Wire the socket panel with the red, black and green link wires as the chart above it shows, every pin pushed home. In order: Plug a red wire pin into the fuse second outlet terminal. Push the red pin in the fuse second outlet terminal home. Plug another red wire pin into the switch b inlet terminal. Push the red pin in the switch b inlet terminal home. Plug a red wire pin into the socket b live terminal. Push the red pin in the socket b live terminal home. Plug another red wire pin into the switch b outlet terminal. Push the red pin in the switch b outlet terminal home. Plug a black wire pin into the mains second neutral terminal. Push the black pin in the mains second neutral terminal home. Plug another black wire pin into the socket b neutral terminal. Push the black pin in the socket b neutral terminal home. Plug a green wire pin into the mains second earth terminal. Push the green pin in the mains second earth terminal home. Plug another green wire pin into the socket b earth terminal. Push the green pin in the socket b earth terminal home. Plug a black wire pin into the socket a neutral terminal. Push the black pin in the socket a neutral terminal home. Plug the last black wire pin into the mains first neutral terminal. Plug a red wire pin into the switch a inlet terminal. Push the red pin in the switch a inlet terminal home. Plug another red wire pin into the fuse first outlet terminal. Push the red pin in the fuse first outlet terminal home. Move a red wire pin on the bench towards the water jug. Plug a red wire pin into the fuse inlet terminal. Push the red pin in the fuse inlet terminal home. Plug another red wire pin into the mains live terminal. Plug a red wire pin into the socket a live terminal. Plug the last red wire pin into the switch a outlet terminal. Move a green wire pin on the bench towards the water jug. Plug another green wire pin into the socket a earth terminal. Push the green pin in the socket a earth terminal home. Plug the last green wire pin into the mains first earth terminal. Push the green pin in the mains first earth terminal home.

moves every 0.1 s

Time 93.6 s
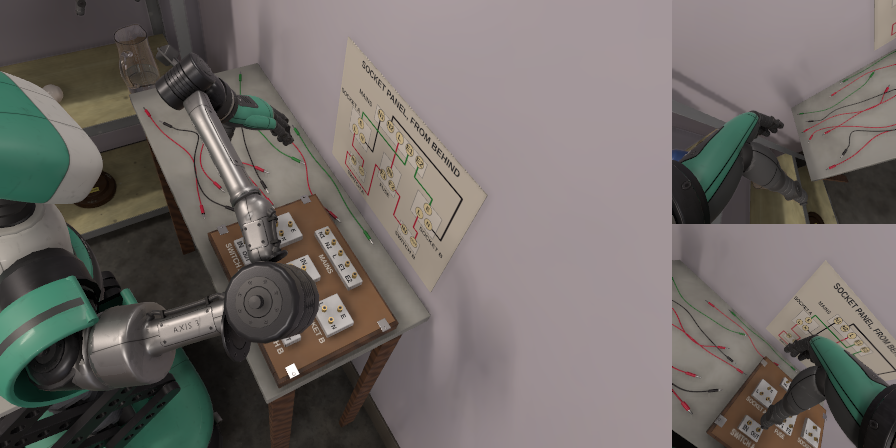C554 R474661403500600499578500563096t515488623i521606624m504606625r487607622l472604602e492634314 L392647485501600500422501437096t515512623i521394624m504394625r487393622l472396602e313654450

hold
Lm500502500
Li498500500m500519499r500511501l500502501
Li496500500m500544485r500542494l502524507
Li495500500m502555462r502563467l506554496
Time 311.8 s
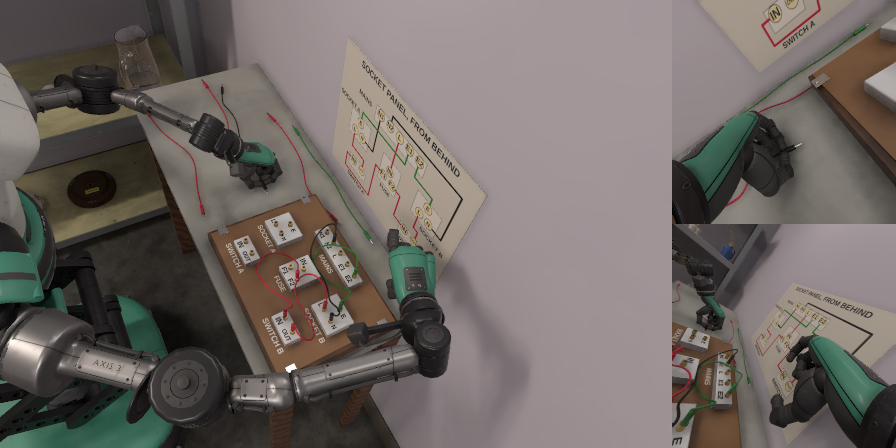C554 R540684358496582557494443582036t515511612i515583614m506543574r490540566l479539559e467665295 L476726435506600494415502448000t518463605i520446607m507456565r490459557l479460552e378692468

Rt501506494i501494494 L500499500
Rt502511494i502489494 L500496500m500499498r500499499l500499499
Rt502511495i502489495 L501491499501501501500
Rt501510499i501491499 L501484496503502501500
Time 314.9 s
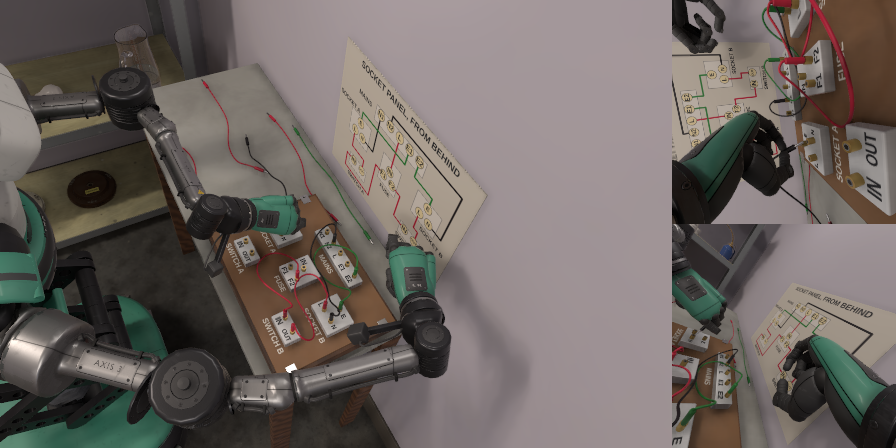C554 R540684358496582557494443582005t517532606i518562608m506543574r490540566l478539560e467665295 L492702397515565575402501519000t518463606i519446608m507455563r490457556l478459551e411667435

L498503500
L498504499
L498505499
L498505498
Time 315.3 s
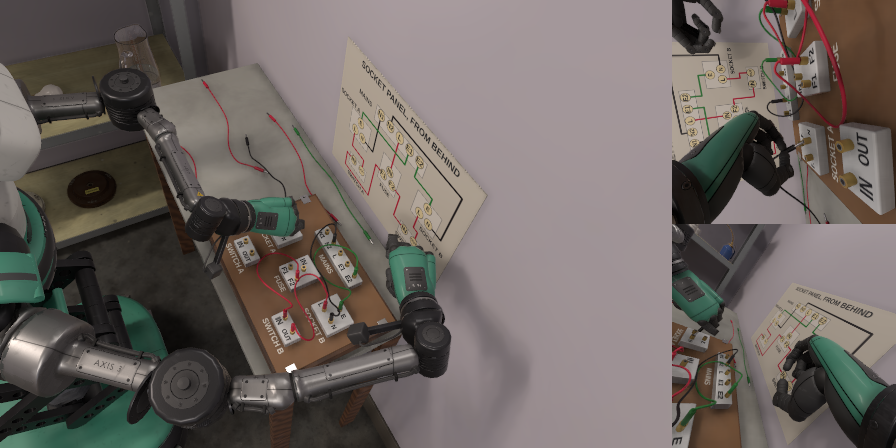C554 R540684358496582557494443582005t517532606i518562608m506543574r490540566l478539560e467665295 L491704397515565575402501519000t518463606i519446608m507455563r490457556l478459551e411668435

L499504497499500500500
L499501496496500498500
L498500495493501497500
L497500493490501495500
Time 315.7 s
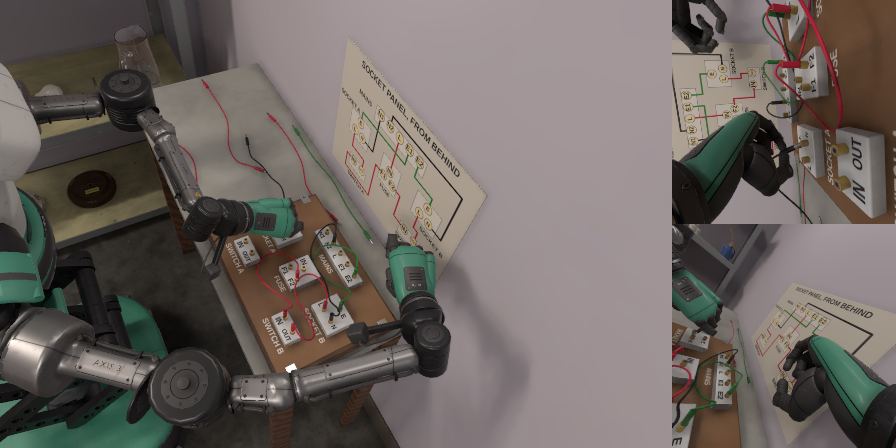C554 R540684358496582557494443582005t517532606i518562608m506543574r490540566l478539560e467665295 L491704396517568572402505519000t517462606i519446608m507455563r490457556l478459551e410669436

L497499492488502494500e495504512
L497500493489502495500e495503511
L498500494491501497500
hold
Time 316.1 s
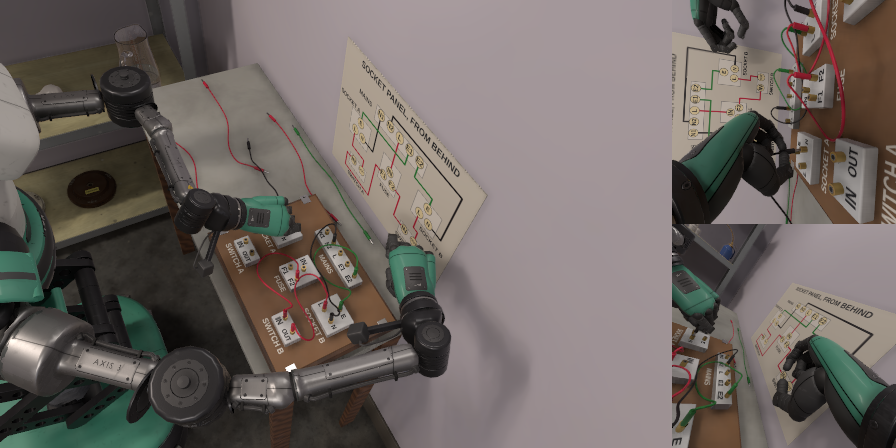C554 R540684358496582557494443582005t517532606i518562608m506543574r490540566l478539560e467664295 L490704393523576561403515519000t517463606i519446608m507455563r490457556l478459551e409671440

L499500498498500499500
hold
R500499500
L500500500
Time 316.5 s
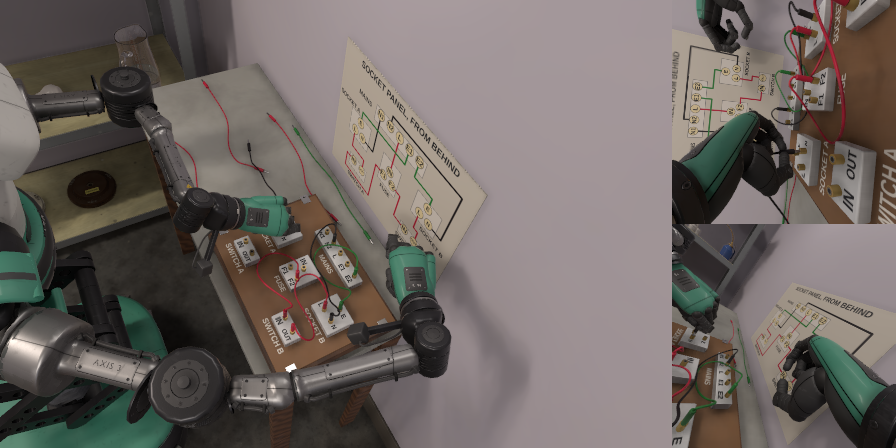C554 R540684358496582557494443582005t517532606i518562608m506543574r490540566l478539560e467665295 L490704393524577559403516519000t517463606i519446608m507455563r490457556l478459551e408671440

hold
Li502507496
L500501500t502490495i502510494
L500502500t502489494i502512493
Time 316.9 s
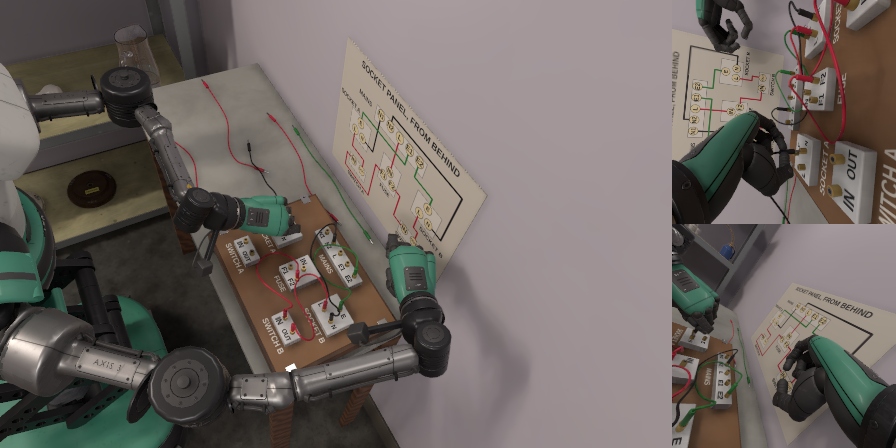C554 R540684358496582557494443582005t517532606i518562608m506543574r490540566l478539560e467664295 L490704393524577559403516519000t517463606i520445608m507455563r490457556l478459551e408671440

L499504500t502488494
L499505500
L499506500i501512492
L499509500
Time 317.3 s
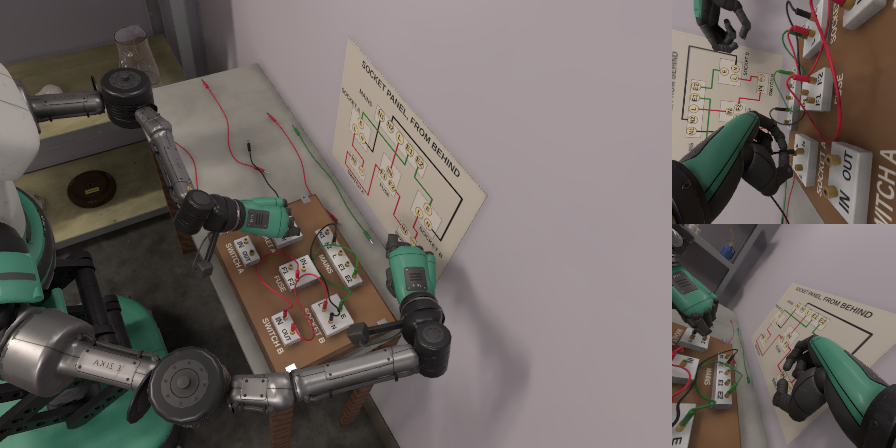C554 R540684358496582557494442582005t517532606i518562608m506543574r490540566l478539560e467664295 L490706392524577559403516519000t516463606i520445608m507455563r490457556l478459551e408672440

L499510501
L499510501
L499508501
hold
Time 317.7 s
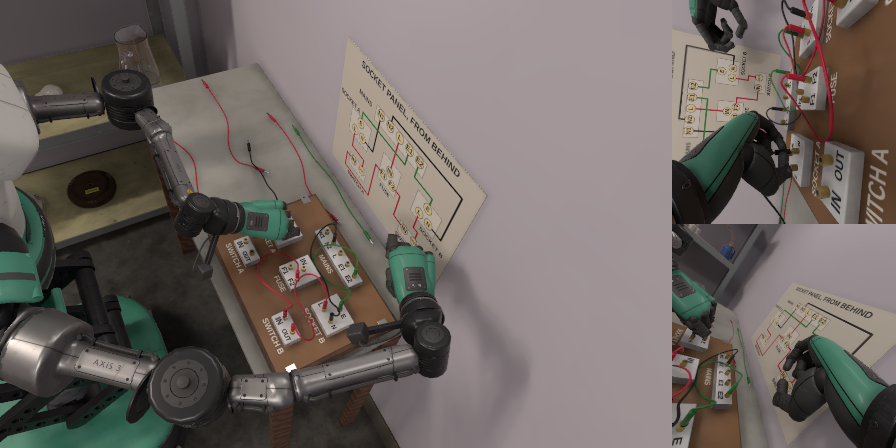C554 R540684358496582557494443582005t517532606i518562608m506543574r490540566l478539560e467665295 L490708392524577559403516519000t516462606i519445608m507455563r490457556l478459551e408673440

L499505501
hold
Li503513493
L499504501t502492495i502510494m500500501r500500501l500500501
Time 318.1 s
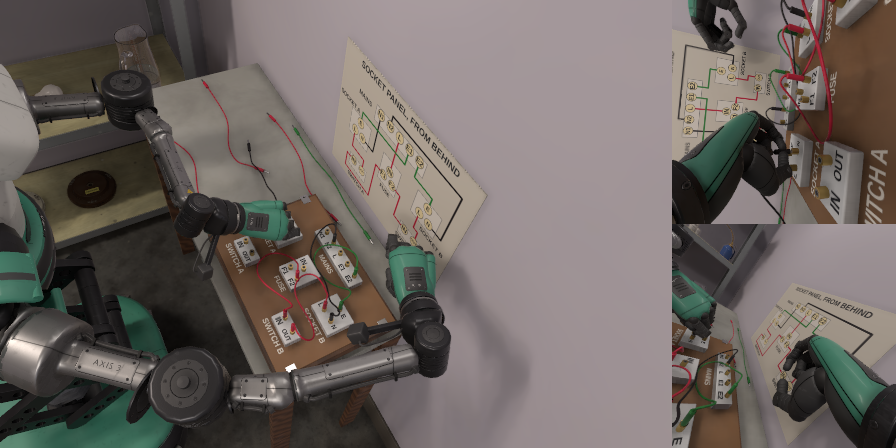C554 R540684358496582557494442582005t517532606i518562608m506543574r490540566l478539560e467665295 L490708392524577559403516519000t516462606i519445608m507455563r490457556l478459551e408673440

L499503501t502498498i501503497m500501506r500502504
L499500501t502504500i500496499r500503508l500501505
L499497500499500501500t501506501i499494500m500502506r500501505l501502507
L499492498495501501500t501507502i499494500m499502506r500500504
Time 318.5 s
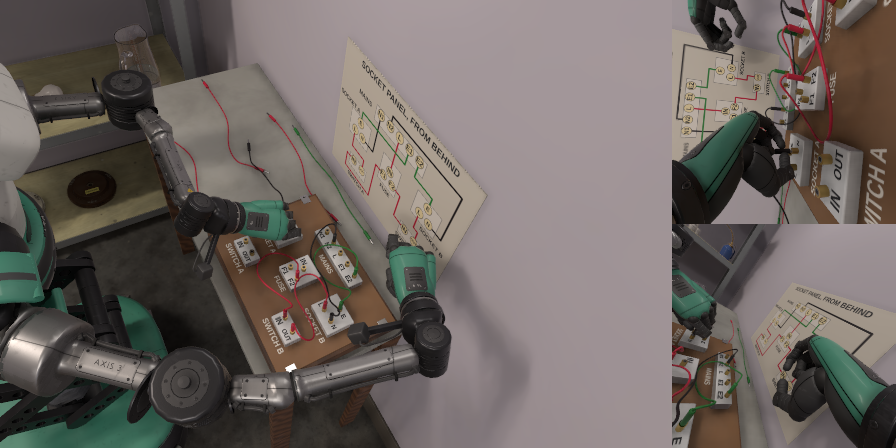C554 R540684358496582557494442582005t517532606i518562608m506543574r490540566l478539560e467665295 L490708392523578558403515519002t518466606i518440608m507457570r490459563l478460557e408673440

L499487496490502501500t500503501m499499508r500500503l501501503
L500484496487502501500i500499500m499498505
L501484495485503501500m500499501l500500501
L506487495483503502500m500500499r500500501
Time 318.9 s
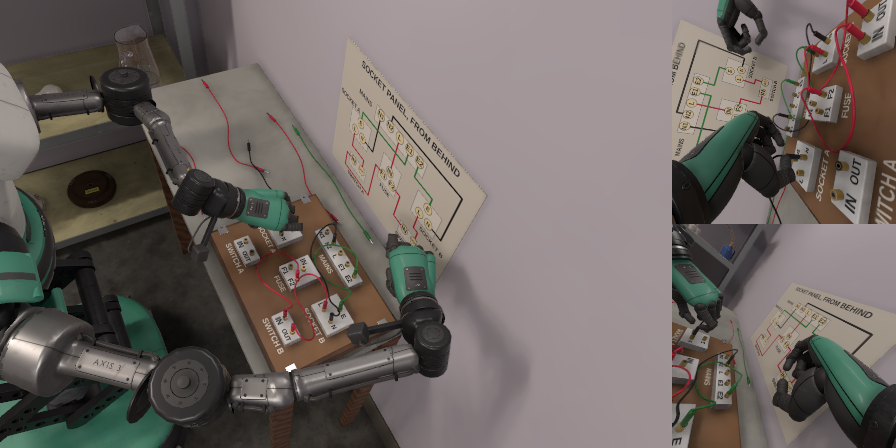C554 R540684358496582557494442582005t517532606i518562608m506543574r490540566l478539560e467664295 L490702389525588541404518519005t518468606i518437608m506457575r490460565l479461559e407674444

L514492496481503502500i500501500e496505507
L519495498481503502500
L520498500481503502500
L515499504482503502500
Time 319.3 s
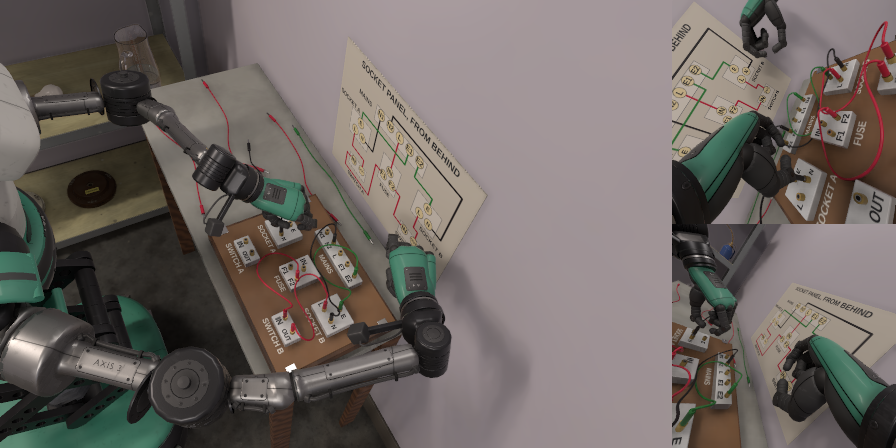C554 R540684358496582557494442582005t517532606i518562608m506543574r490540566l478539560e467665295 L498700388523596515404521518005t518468606i518438608m506457574r490460566l478461560e405676445

L510501508484503501500
L505504508488502501500
L502507505493501500500
L499509502497501500500
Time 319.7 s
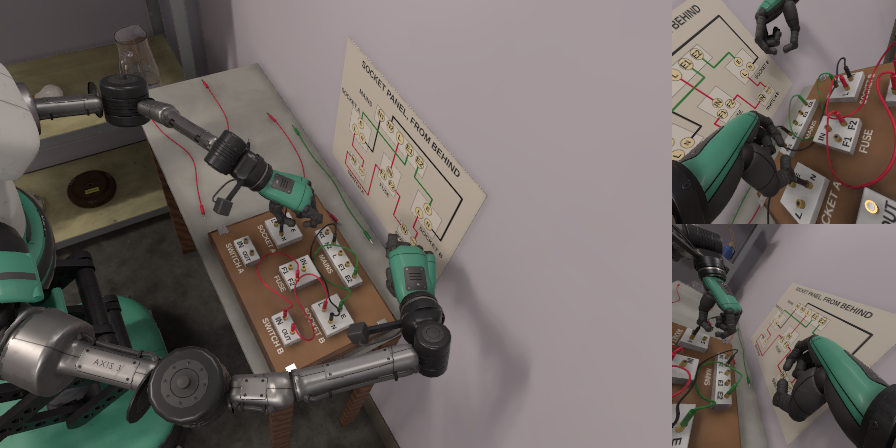C554 R540684358496582557494443582005t517532606i518562608m506543574r490540566l478539560e467665295 L500702390523597500404523517005t518467606i518438608m506457574r490460566l478461560e403681448

L498511501
L498513500
L499516500t500502501
L499516500
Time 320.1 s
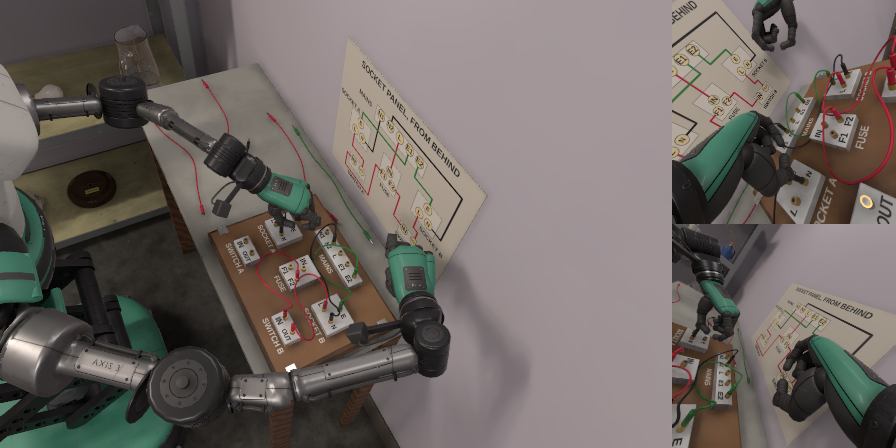C554 R540683358496582557494442582005t517532606i518562608m506543574r490540566l478539560e467664295 L499704390523597499404523518002t517465605i518438608m506457574r490460566l478461560e402683449

L500518501
L501518501t502505503
Lt502506504
Lt503507504
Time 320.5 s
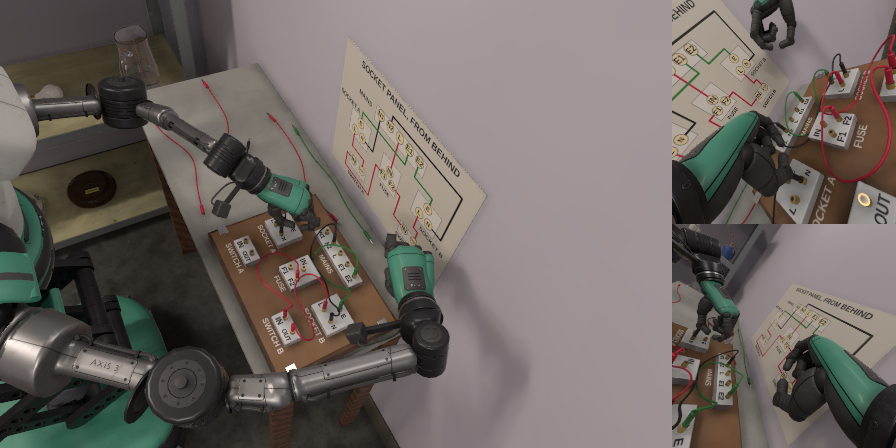C554 R540683358496582557494442582005t517532606i518562608m506543574r490540566l478539560e467665295 L499704390522598499404522518001t516464604i518438608m506457574r490460566l478461560e402683449

Lt503508504
Lt503509504
L501518501t503509505
Lt504510505
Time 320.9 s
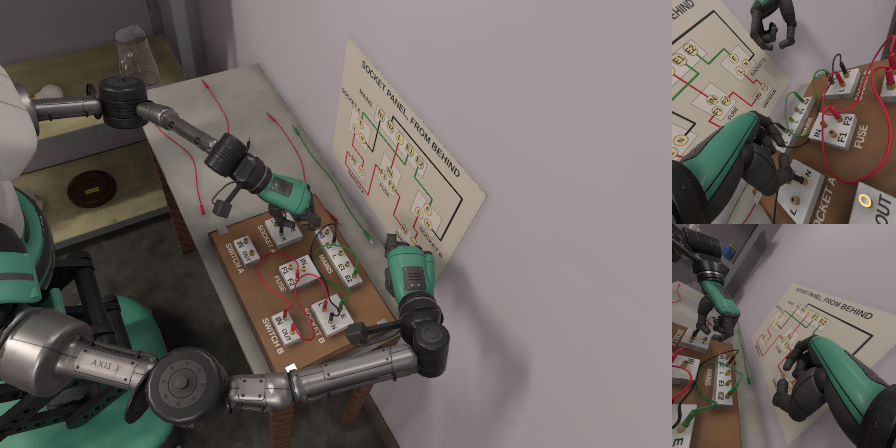C554 R540683358496582557494442582005t517532606i518562608m506543574r490540566l478539560e467665295 L499704390522598499404522518002t516465605i518438608m506457574r490460566l478461560e402682448

Lt504510505
Lt504511504
Lt504511504
Lt504515504i499497500
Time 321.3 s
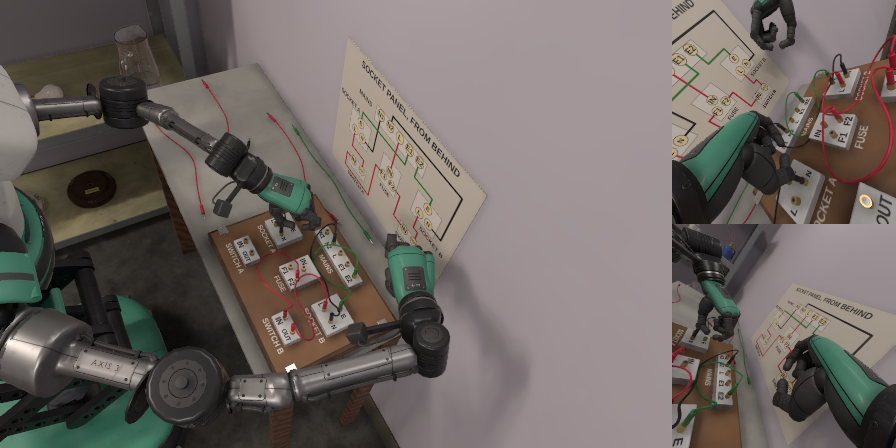C554 R540683358496582557494442582005t517532606i518562608m506543574r490540566l478539560e467665295 L499704390522598499404522518003t517466606i518438608m506457574r490460566l478461560e402682448

L500516501t504521502i499491500
L499513501t503530502i498486500
L498507501t502534503i498484504
R500500502 L497500501t501535504i498488505
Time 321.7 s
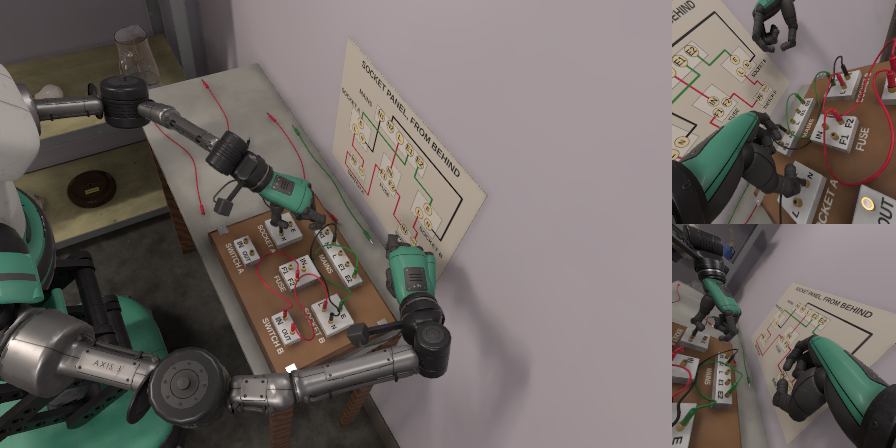C554 R540684358496582557494442582005t517532606i518562608m506543574r490540566l478539560e467665295 L499703390521598499404521518026t519481609i516424609m506457574r490460566l478461560e402682448

R496500507499502500500 L496492503t499530501e498495505
R491500513497504501500e493507480 L494482506501499499500t499526500e498490507
R482500524495508502500e490510473 L490473513500498499500t497524498e496488510
R474498534493511503500e488505472 L485466521500498500500t494520498
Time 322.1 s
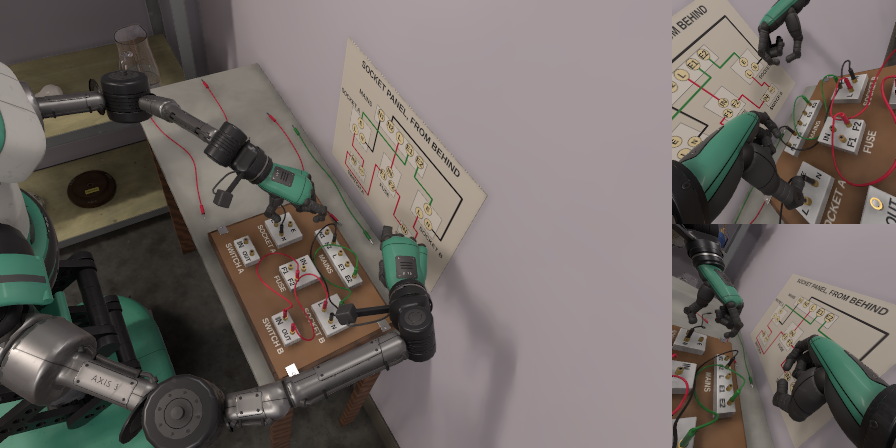C554 R536685365498585553502447585005t517532606i518562608m506543574r490540566l478539560e465667288 L498696393522598499404522516053t519505612i515418613m506457574r490460566l478461560e402679450

R466496542492513503500 L479466532500498502500t493506499
R465501547491515504500 L479482539500498504500t498489500
R467505549491516504500 L481493545500497504500t500486500
R467505549491516504500 L480499548500497504500t500488500
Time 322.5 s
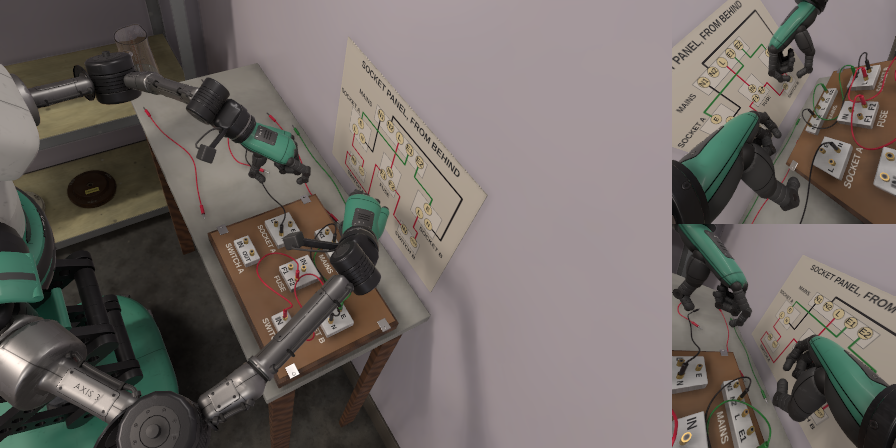C554 R522686384504591541523460589005t517532606i518562608m506543574r490540566l478539560e461664281 L488688409518598500402518512042t515495613i515418613m506457574r490460566l478461560e395676460

R466503549491515505500e504478510 L477501550500497503500t500492500e470501529
R465502549491515505500 L475501551500497503500e468500528
R465502549491516505500 L476501551500497503500e467500525
R466503548491516505500 L477502550500497504500
